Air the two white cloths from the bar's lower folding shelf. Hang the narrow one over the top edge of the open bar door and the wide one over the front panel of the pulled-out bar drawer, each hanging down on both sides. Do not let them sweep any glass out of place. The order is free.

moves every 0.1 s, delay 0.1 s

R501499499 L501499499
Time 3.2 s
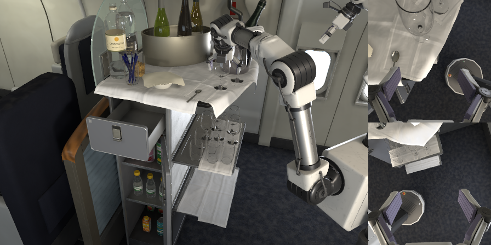C533 R659610596452586516547510588096e716582517 L543621535515589544596499471096e576583444

L494501496500499498500
L485505491501497495500
L473510484502496492500
L464513479502494489500
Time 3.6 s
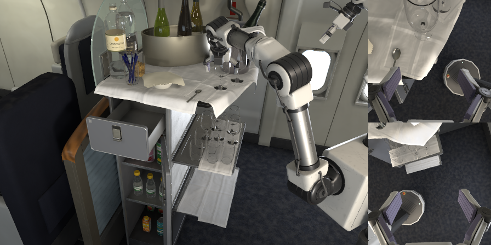C533 R659610596452586516547510588096e716582517 L541622534517588544596496472096e573583443

L459517475502493487500
L458521472503493486500
L460526470503493486500
L464530471502493485500
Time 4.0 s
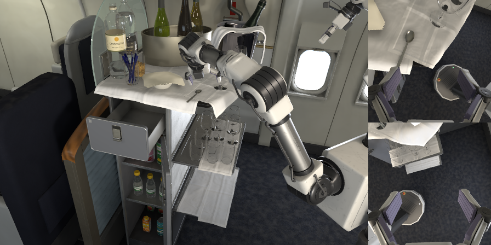C533 R659610596452586516547510588096e716582517 L522630523530581550595477481096e556590434

L469535473501493484500
L473541475500493484500
L480546479499493484500
L487550483499494484500
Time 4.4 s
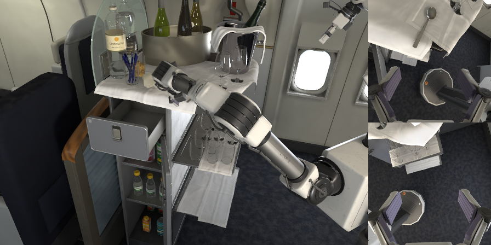C533 R659610596452586516547510588096e716582517 L509646513542572555589455490096e539604423

R502500499 L495553487497495484500
L502554491496495484500
L509554494495495485500
L514554496494495486500
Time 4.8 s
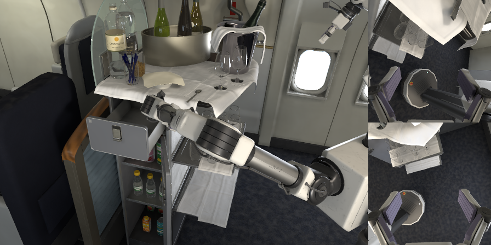C533 R659610596452586516547510588096e716582517 L507668508554562556576435499096e527618417

L518552498493496488500
L522552499492496489500
L525550501491496491500
L528549503490495493500
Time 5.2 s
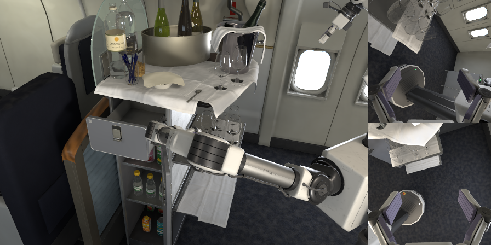C533 R659610596452586516547510588096e716582517 L515691507562558554563423510096e521629416

L528548506489495497500
L528549508487495501497
L525550509486495505500
L520551510485494509497
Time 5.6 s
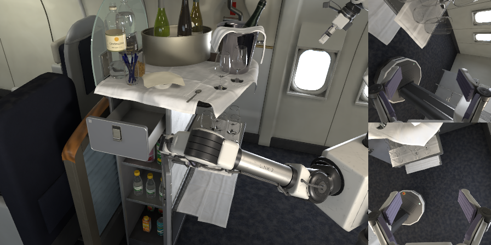C533 R659610596452586516547510588096e716582517 L526712510560564548559424527093e519631424

L514552509485494511500
L508554508486493513497
L500554506488493515500
L495555503488493516500
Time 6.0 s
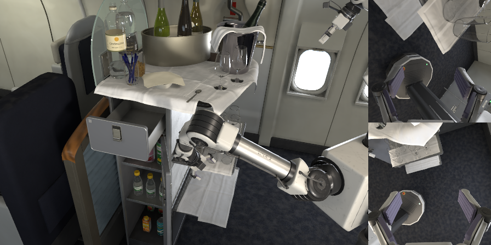C533 R659610596452586516547510588096e716582517 L530731514548579539565438545087e521629443

L491556501489493516500
L489555499490493516496
L487555496491493516500
L486554493492493515500
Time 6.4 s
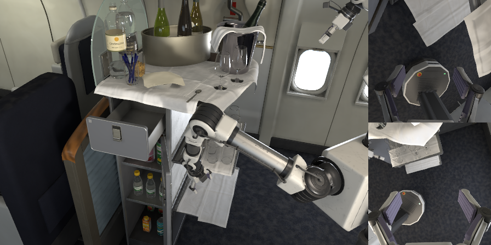C533 R659610596452586516547510588096e716582517 L527757514524593528571464560083e523635463

L487555490492494515500
L488554488493494515496
L490550485493495514500
L492547484494495514500
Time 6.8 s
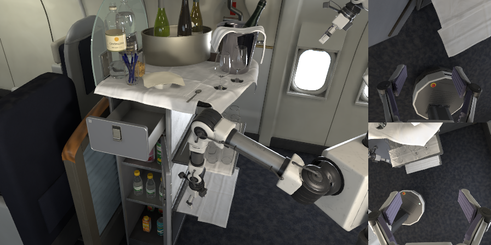C533 R659610596452586516547510588096e716582517 L522780510503598518570485570079e526649478

L494546484495496513500
L496548483495496514500
L500552483495497516495
L506552487496498518500
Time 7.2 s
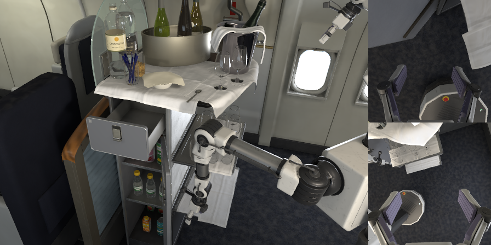C533 R659610596452586516547510588096e716582517 L519798503487599511567500574079e530666488

L514549495497500519500
L524542509500502518500
L532533523504504517500
L536520536507505515500
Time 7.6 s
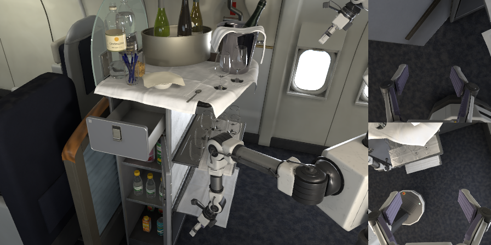C533 R659610596452586516547510588096e716582517 L526820502461592508564521574074e543689500

L538509543509505513497
L537501546510505510500
L537496546510505508500
L537493545511504507500
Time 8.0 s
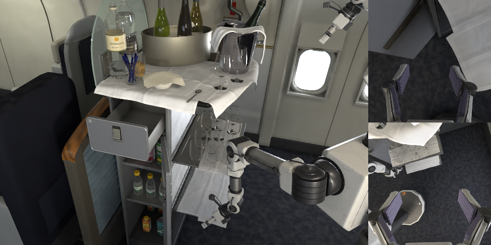C533 R659610596452586516547510588096e716582517 L541824519447582522566523572071e564700511

L537491542511503506500
L536490537510503505500
L533490530509502504500
L527492522508501503500
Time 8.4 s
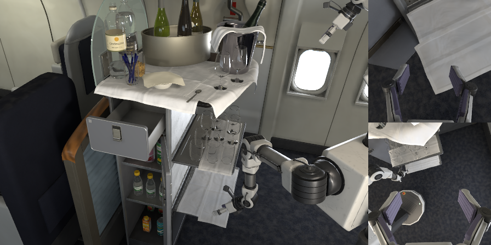C533 R659610596452586516547510588096e716582517 L555821534443575534567519572071e581702516

L520494514506500502500
L510497506
L503499502
hold
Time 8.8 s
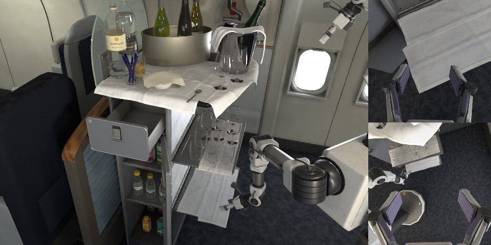C533 R659610596452586516547510588096e716582517 L564818541440570540566515573071e590702518

hold
hold
L500499499
hold
L500498498
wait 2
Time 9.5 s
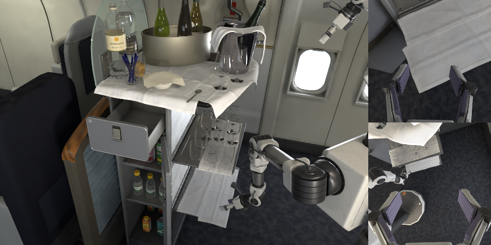C533 R659610596452586516547510588096e716582517 L564818541440570540566515573071e590702518

hold
R499500498 L500501499
R499506498e498507503 L500506499e499509499
R500514498e498516503 L499514499e499517499
R500521499e499522503 L499522500e499524499
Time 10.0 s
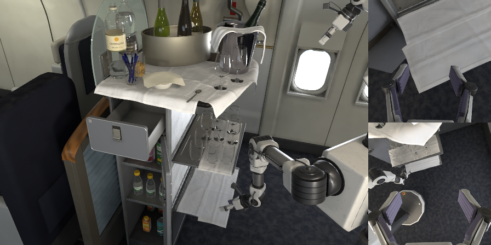C533 R659612596452586516547510588096e716583517 L564820540440570540566515573071e590703518

R500525499e499523502 L500525500e499528498
R500525498e499522502 L500525499e500527498
R500520497e498522502 L500520499e500523499
R500512498e496521504 L500512499e501515502
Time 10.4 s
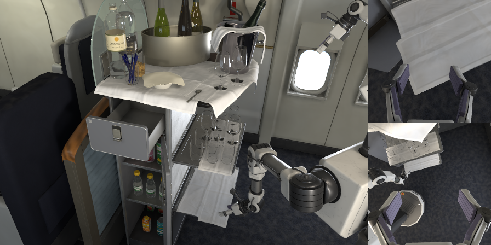C533 R659621596452586516547510588096e717591517 L563829541440570540566515573071e589713517

R499504498
L500500499
hold
hold
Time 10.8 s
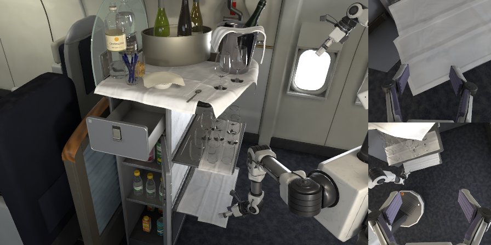C533 R659624596452586516547510588096e716597517 L563832541440570540566515573071e590716518

hold
L500500500501500501500
L500503504503494501500
L500506508506488500500
L501508511508485500500
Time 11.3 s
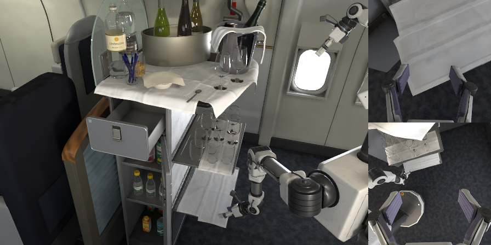C533 R659624596452586516547510588096e716596517 L563833541439569539564514575071e590717518

L501509511509484500500
L501509511508483500500
L501508510508484499500
L501506506505490499500
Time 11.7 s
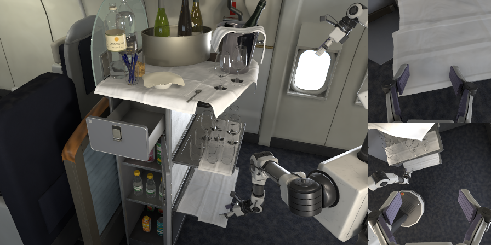C533 R659624596452586516547510588096e716596517 L564837546431565532545505589071e594724515

L501504502
L500503500
L500503499
L499503499501500500500
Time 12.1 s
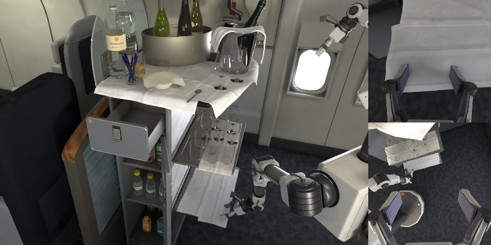C533 R659624596452586516547510588096e716596517 L564839548428564528537501593071e595728514

L500503499500500500497
L500503499500500500508
hold
hold
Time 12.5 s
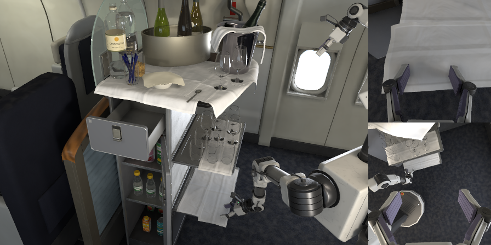C533 R660624596452586516547510588096e716596517 L564839548428563528537500593070e595729513

hold
L499502498
L499502498500500499490
L500502498500500499490
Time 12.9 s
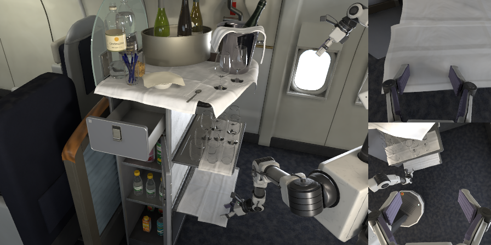C533 R659624596452586516547510588096e716596517 L564839548428563528537500593070e596729513

L501502498500500499490
L502503498499500499490
L502503498499500499490
L502502497500501499490
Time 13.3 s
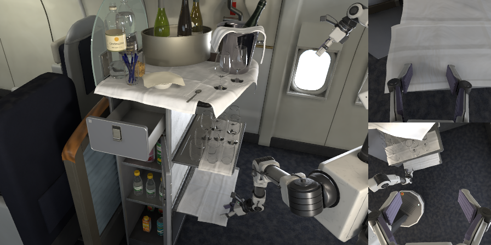C533 R659624596452586516547510588096e716596517 L564839548428563528536500593058e596729514

L501503497500500499490
L501503497500500499490
L502503498499500499490
L502502498499500499490
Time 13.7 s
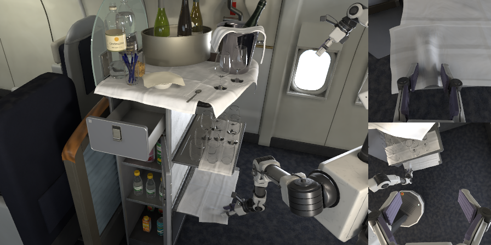C533 R659624596452586516547510588096e716596517 L565838548428563528537500593039e596728514

L502502498500500499490
L502502497500500499490
L502502497500501499490
L502502498500501499490
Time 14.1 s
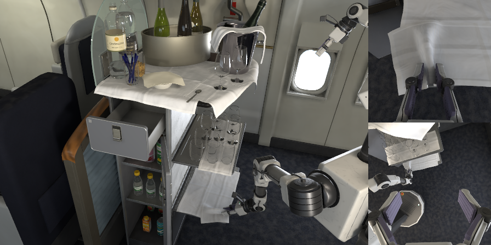C533 R659624596452586516547510588096e716596517 L566838547428563528536500593020e597728514

L501502499500500499493
L500502499500500499495
hold
hold
